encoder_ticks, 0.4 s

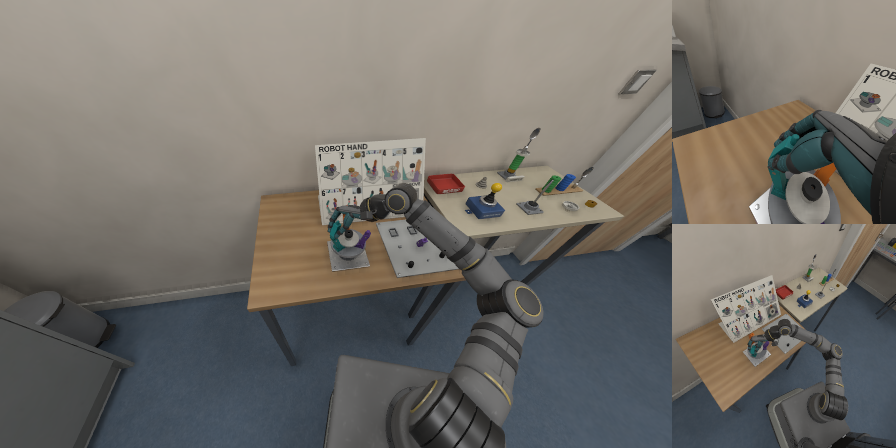R joints 42 92 110 100 -70 63 24, 454 242 151, -37 42 -83, 71 70 3, 14, tips 11 28 106, 18 55 107, 4 55 108. Torso joints 472. Base. Head 9 46. Camera 20 171 637, 69 11 -72, 15 -99 0
2523,3094,3300,3190,1254,2767,2322,14,11,28,106,18,55,107,4,55,108,472,0,0,2048,2149,2568

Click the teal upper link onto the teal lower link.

2524,3097,3296,3193,1252,2764,2321,0,12,44,102,17,49,106,4,47,106,472,0,0,2048,2149,2568
